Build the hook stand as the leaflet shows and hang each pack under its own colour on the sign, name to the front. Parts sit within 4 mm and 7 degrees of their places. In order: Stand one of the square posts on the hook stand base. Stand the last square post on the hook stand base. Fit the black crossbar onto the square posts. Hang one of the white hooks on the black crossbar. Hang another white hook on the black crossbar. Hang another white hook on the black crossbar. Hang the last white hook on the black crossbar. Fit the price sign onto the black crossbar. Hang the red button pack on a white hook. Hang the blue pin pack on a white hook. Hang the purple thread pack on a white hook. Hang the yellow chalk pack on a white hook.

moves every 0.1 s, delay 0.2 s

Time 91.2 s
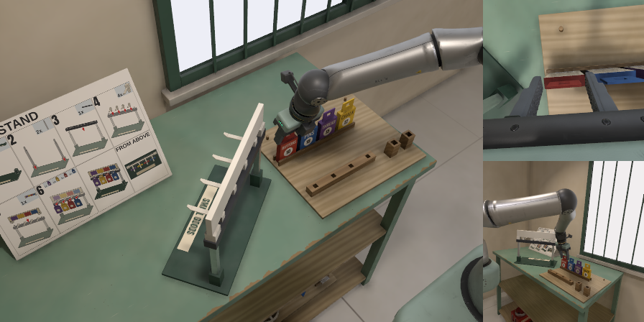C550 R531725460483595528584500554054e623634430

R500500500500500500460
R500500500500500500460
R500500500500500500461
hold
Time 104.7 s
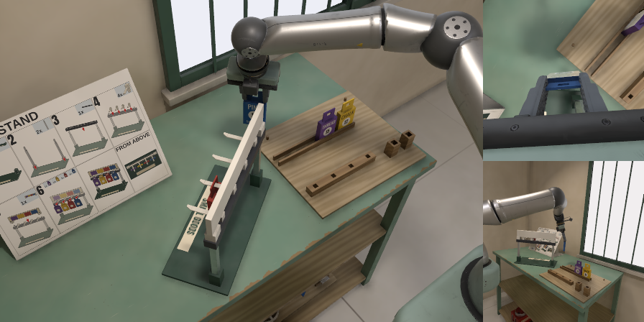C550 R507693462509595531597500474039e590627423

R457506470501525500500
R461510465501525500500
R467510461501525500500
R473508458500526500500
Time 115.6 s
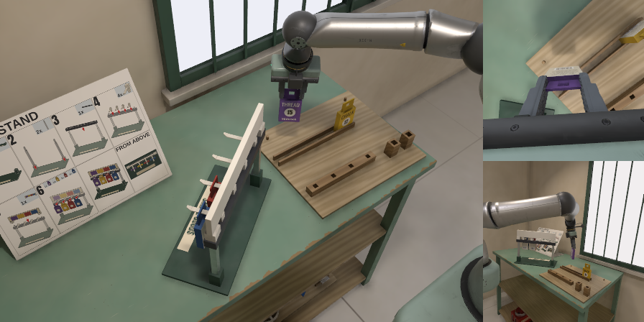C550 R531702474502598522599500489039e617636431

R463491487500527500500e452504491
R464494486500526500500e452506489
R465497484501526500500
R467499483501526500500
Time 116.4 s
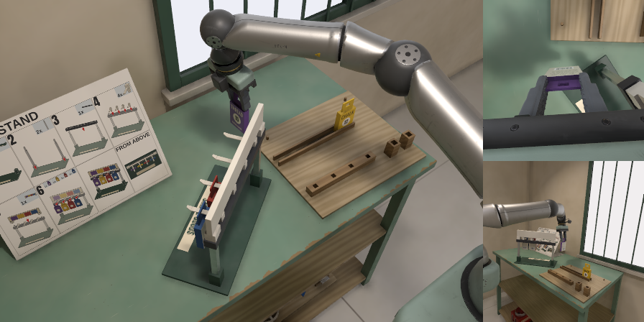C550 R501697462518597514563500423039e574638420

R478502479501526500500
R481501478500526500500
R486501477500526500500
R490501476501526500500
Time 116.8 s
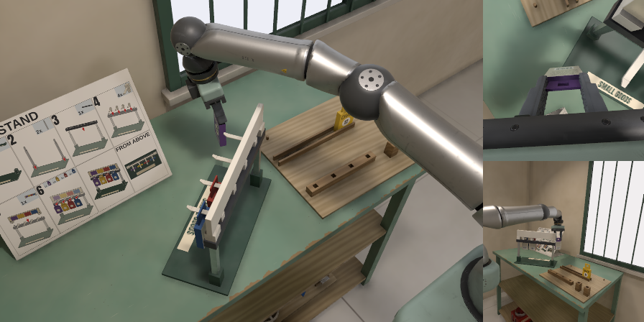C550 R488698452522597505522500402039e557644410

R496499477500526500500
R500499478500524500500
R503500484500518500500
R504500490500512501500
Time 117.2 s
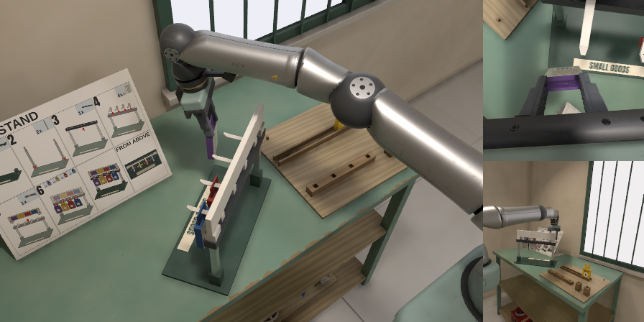C550 R484698441523597496482500402039e553645406

R502500495
R501500498500502500500
hold
R500500501499500500500
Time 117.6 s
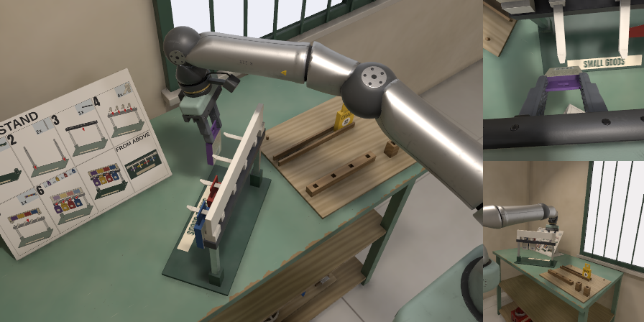C550 R485698437521598493467501406039e558643410

hold
hold
R508499497
R515499494
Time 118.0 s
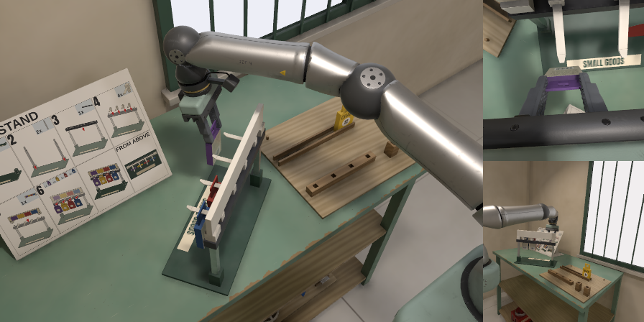C550 R485698437521597492467500406039e558643410

R515499495
R510500496
R509501497
R509502497
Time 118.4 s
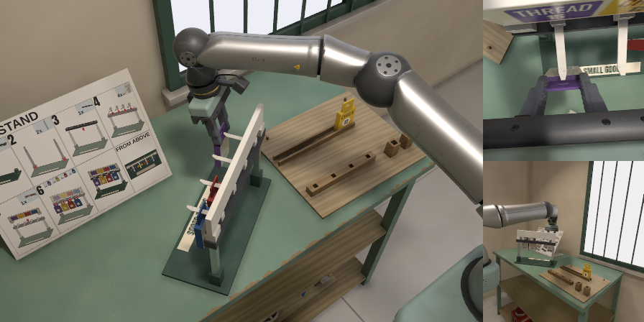C550 R490698435521597493467500406039e565640415

R510502496
R510501496
R511501497
R510502496e512501507
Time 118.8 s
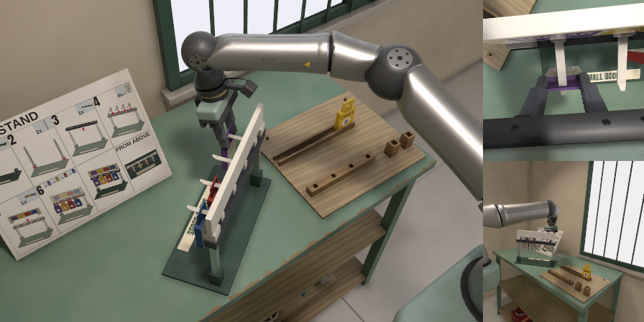C550 R495699434521597493467500406039e570639418

R507503498
R503504499
R501503499
hold
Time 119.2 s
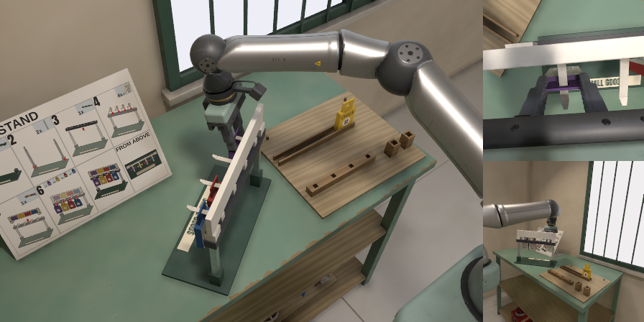C550 R498700433521597492467500406039e575639421

hold
hold
R500500500500500500513
hold
hold
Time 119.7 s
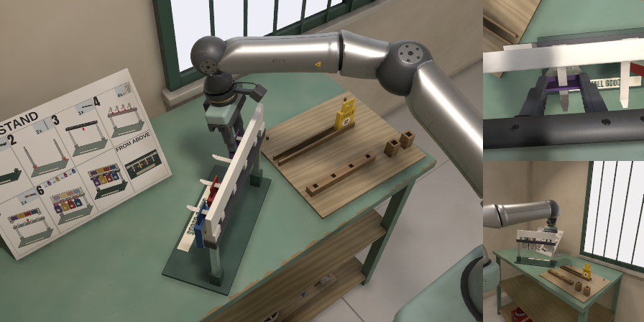C550 R499701432521597492467500406039e575639421

hold
hold
hold
hold
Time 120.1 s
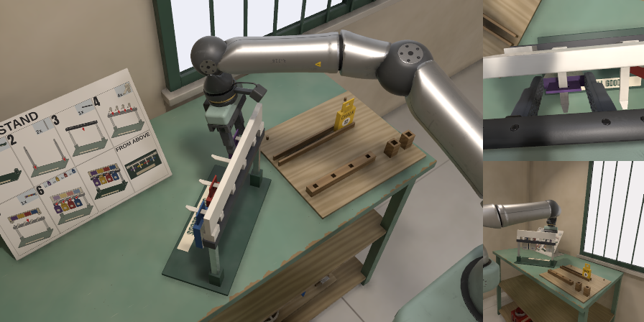C550 R499701432521597492467500406052e575639421

R498487501
R497472501500499500500
R499462503500495500500
R502458507500489500500
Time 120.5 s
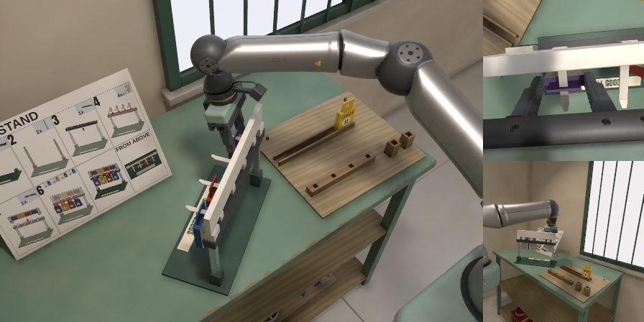C550 R499700432521597492467500406052e575638421

R509461512501481499500e504473491
R517467517501474499500e512469493
R524476521501471499500e521473499
R528485523501470499500e528481505
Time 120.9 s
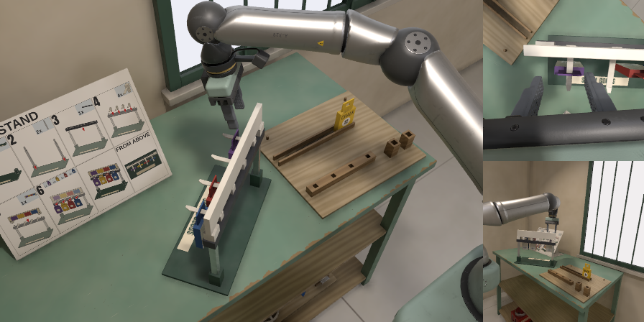C550 R500681436522597497484500401052e575628417

R530493523501470499500
R532499523501470499500
R535505523501470499500
R537510523500470499500
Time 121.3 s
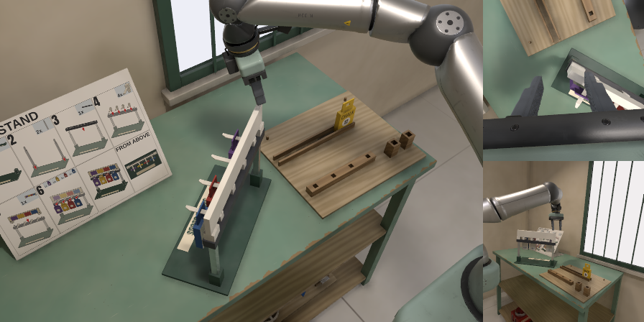C550 R512674445522597509529502404052e586619419

R538515523500470500500
R540519524501470500500e550506510
R540520523501470499500
R539521523501470499500
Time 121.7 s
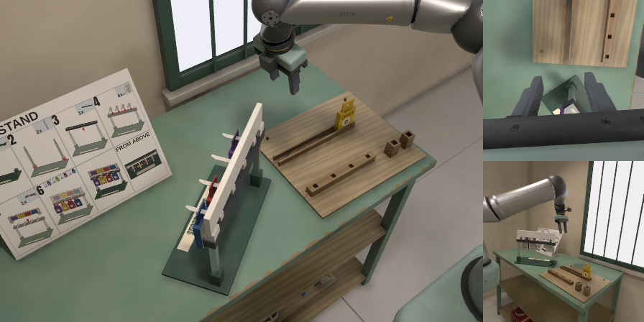C550 R528678456516597519570503428052e606617423

R539521523501470499500
R540523523500470499500e549517502
R538523522500470499500e547520500
R537523522501470500500e546520497
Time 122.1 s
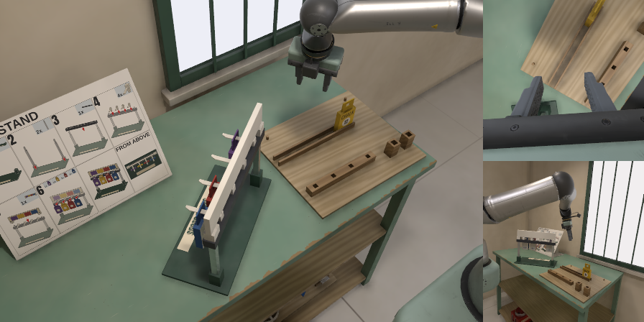C550 R546687466507596527595502468052e628621425

R537523521501470500500e544522495
R537524521501470499500e540523494
R534526520501471499500e534527495
R530527518501473499500
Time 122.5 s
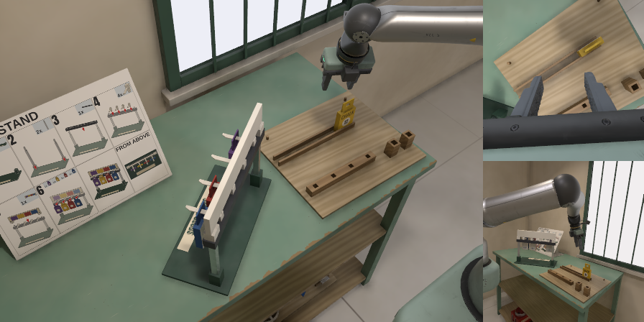C550 R563697476494596528599502514052e649630424

R520523513501481500500
R509517507501489500500
R502510503500494499500
R501503501
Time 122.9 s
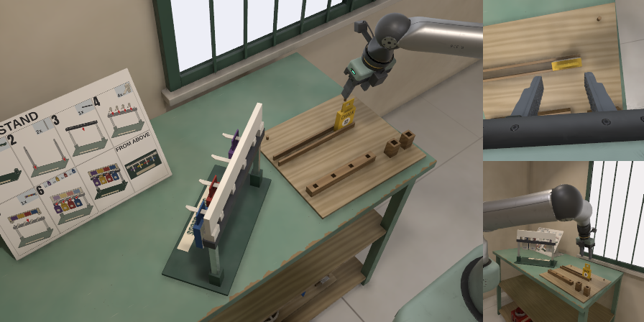C550 R575709484485596525586501550052e661641422

hold
hold
R498511503
R496522505
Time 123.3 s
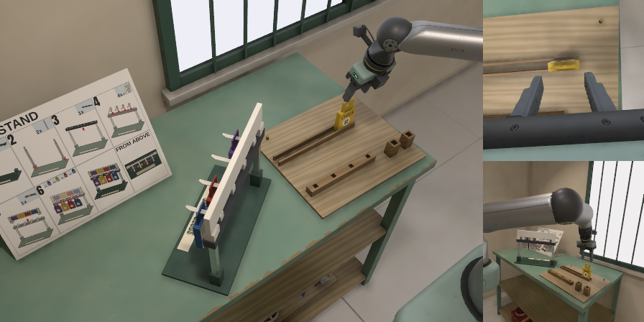C550 R576711484484596524584500555052e661643422

R495527506
R495525506e493517506
R497520506
R498513503
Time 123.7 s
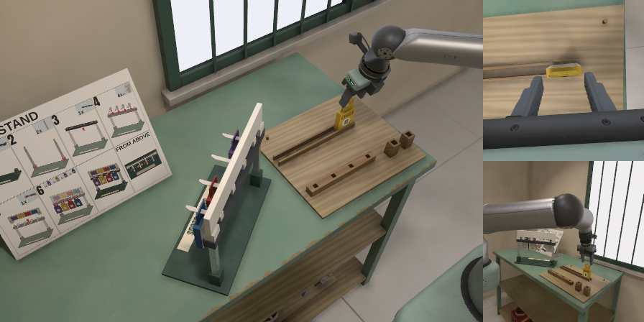C550 R575719486484596524584500555052e659646424

R499506501
hold
hold
R500500500500500500497
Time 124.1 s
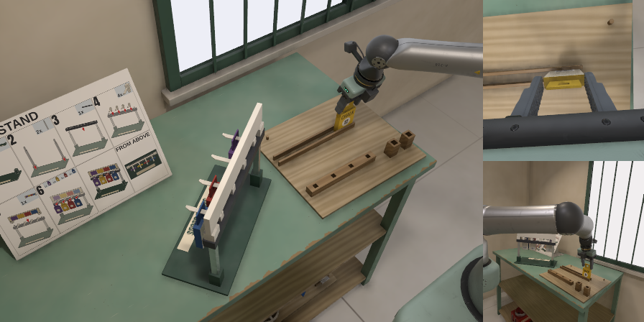C550 R574725488484596524584500555052e657651426

hold
R500500500500500500497
R500500500500500500497
R500500500500500500497
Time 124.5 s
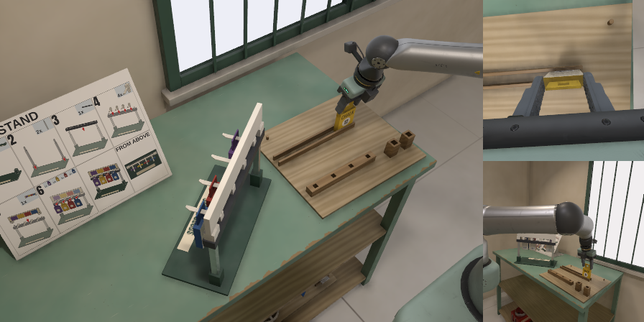C550 R574725488484596524584500555049e657651426

R500500500500500500497
R500500500500500500497
R500500500500500500497
R500500500500500500497
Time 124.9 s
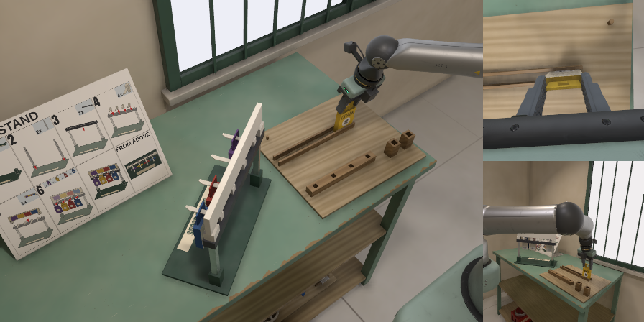C550 R574726488484596524584500555043e657651426

R500500500500500500497
hold
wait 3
R500489500
R498479500500501500500
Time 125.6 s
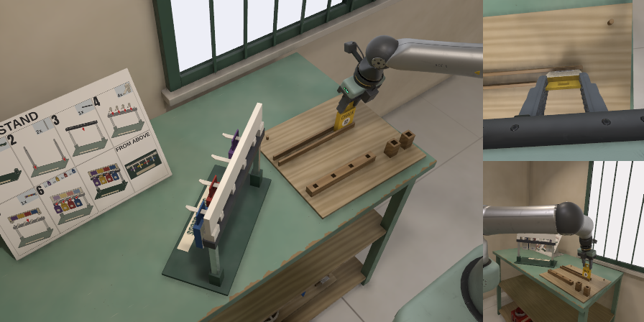C550 R574726488484596524584500555039e657651426

R490477498500507500500
R480480496500514500500e483487505
R468479494500519500500e470486509
R459479492500522500500e460483510
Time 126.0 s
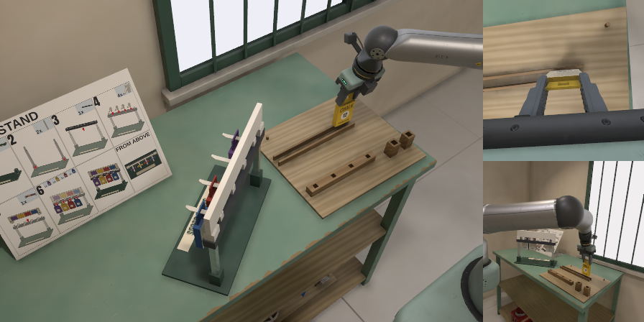C550 R571717487486596525588500548039e656646426

R454480490500523500500e453485510
R453481490500523500500e451488508
R453482490500522500500e448490506
R453483489500522500500e446491503
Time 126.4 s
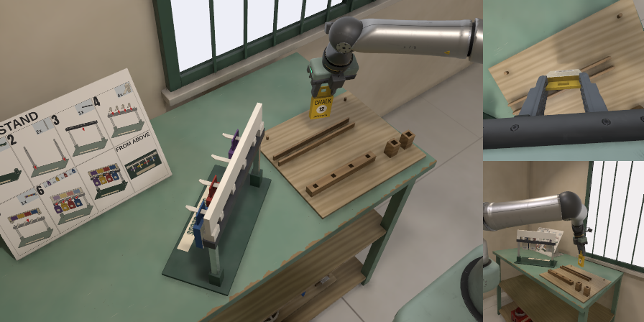C550 R552708484495596528599500516039e640640430

R453484489500522500500e445494500
R452485488500521500500e443497497
R452486486501521500500
R453487484501521500500
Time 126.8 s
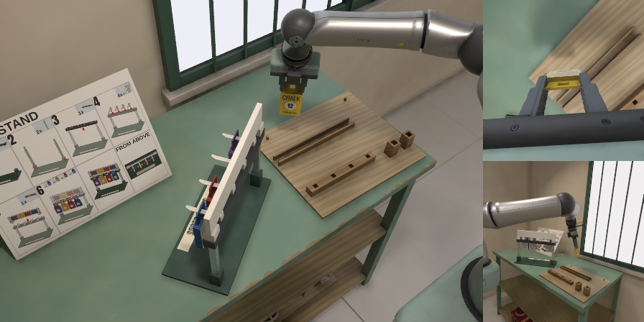C550 R531701479505596528598500482039e616636431

R453488482500521500500
R454490481500521500500
R455494477501520500500
R456497473501519500500
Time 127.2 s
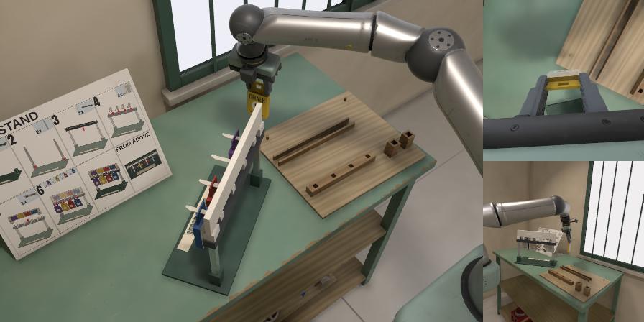C550 R510695471514596525587500451039e590635426

R458502469500517500500
R462506466500517500500
R467508462501520500500
R472508460501522500500
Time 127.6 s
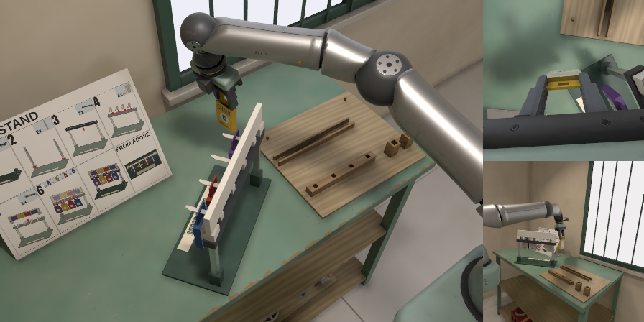C550 R491695459521596520569500428039e565639415

R480506463500524500500
R487504467500525500500
R492503470500525500500
R495501472500526500500
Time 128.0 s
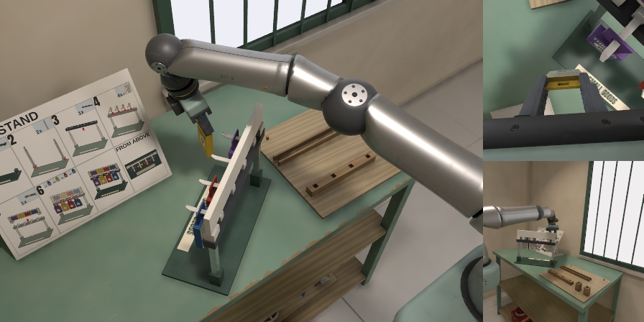C550 R480697443526596513544500410039e549645402

R498500474500526500500
R500500475500525500500
R502500477500525500500
R503500479500523500500e511500512
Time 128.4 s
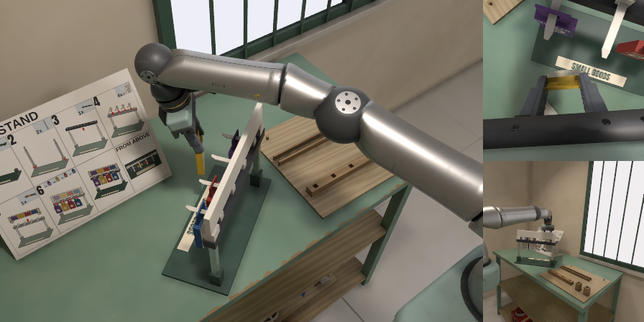C550 R478698429529596501501501400039e545646398

R503500485500518500500e511502512
R504500491499512500500e508500509
R503500495499506500500
hold
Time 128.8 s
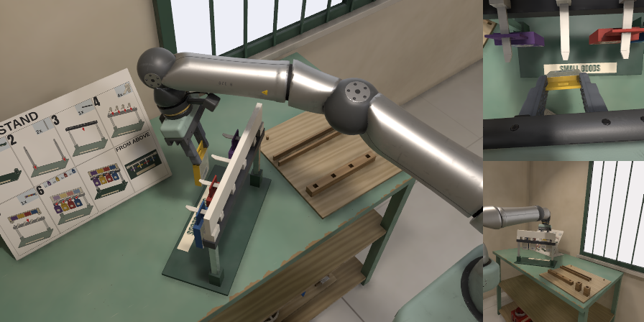C550 R479698421528596492470501405039e550646403

hold
hold
R507500498
R514500495
R515499496e519488514
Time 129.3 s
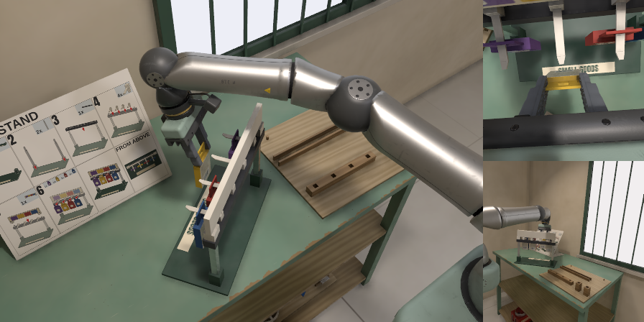C550 R480698420528596490467500406039e551645404

R511499496e515488509
R509501496e512493507
R509502497e511496507
R510502497e510498508
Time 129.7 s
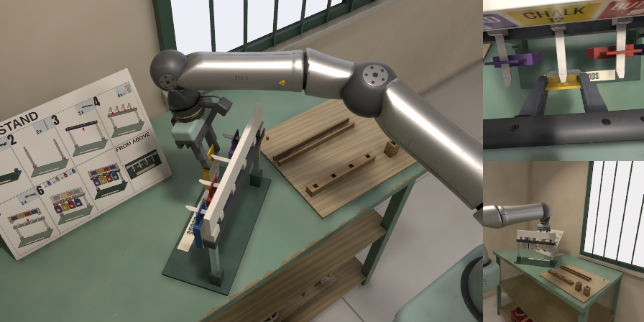C550 R485698418528596491467500406039e558641410

R510502497
R511502497
R511501496
R507502497
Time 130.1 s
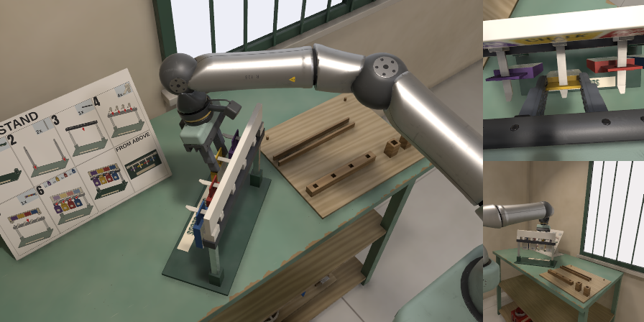C550 R490699417528596491467500406039e563640414

R502504499
hold
hold
hold
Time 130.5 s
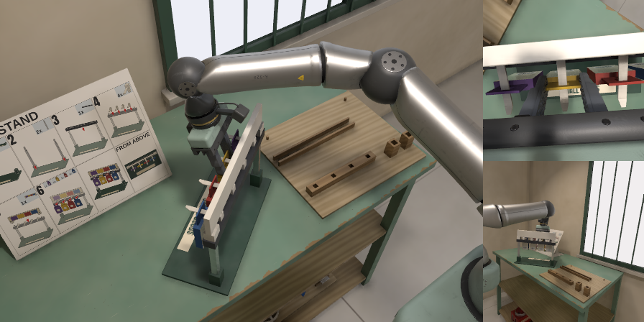C550 R493700416528596491467500406039e567639416

R500500500
R500500500500500500513
hold
hold
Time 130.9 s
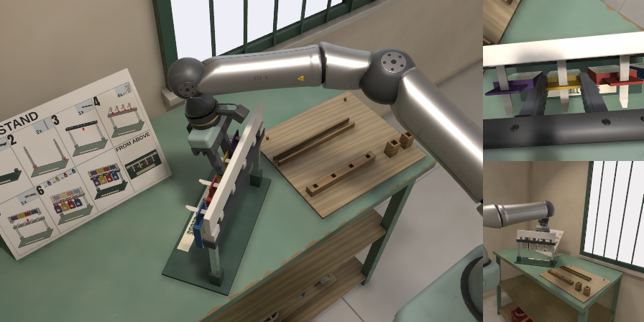C550 R493701416528596490467500406039e567639416

hold
hold
hold
R499490500
R497478501
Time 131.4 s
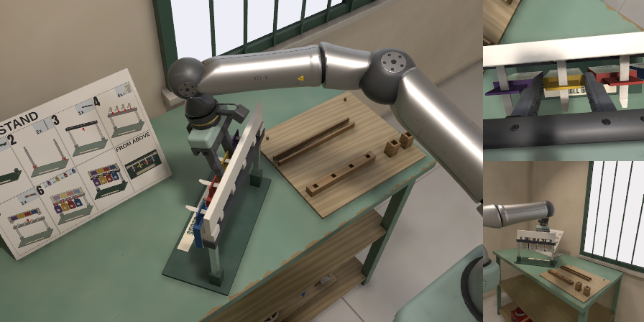C550 R493701416528596490467500406052e567639416

R495470502e494481490
R493466502e491478486
R490462503e487477481
R488461504e483481478
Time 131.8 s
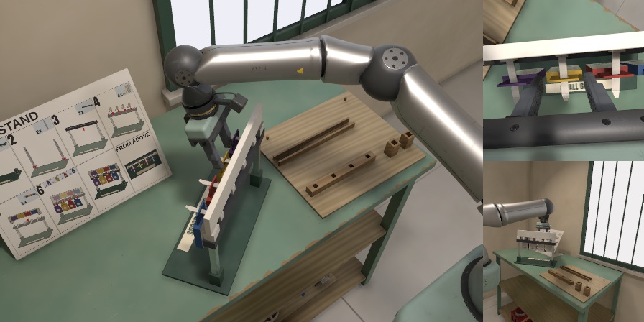C550 R491692416528596490467500406052e565635414

R487462504e480486476
R488465504e479490475
R491473503e482494480
R495483502
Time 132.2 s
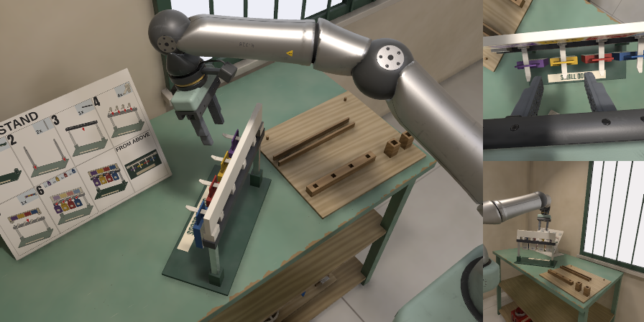C550 R486675418528596490467500406052e558626404

R498493502
hold
hold
hold
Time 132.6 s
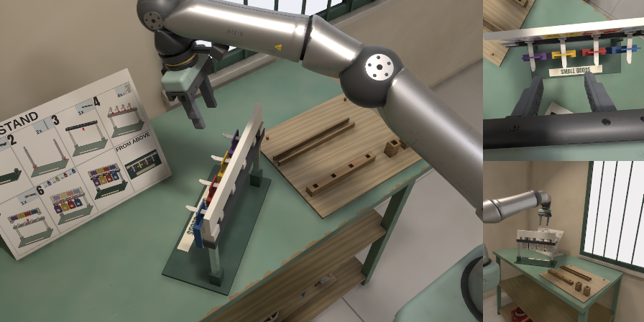C550 R484667419528596490467500406052e553625398

hold
hold
hold
hold
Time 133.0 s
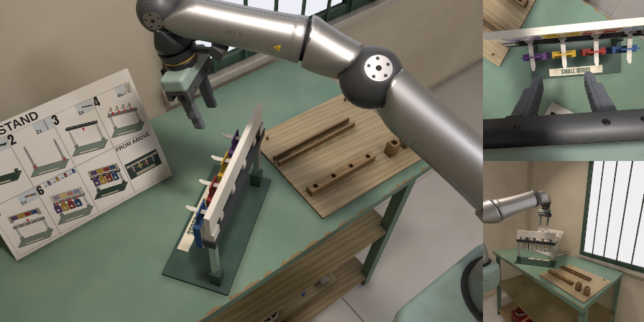C550 R484667419528596490467500406052e553625398

hold
hold
hold
hold
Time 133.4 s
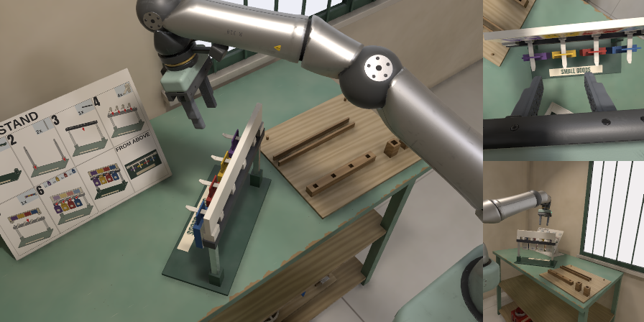C550 R484667419528596490467500406052e553625398

done
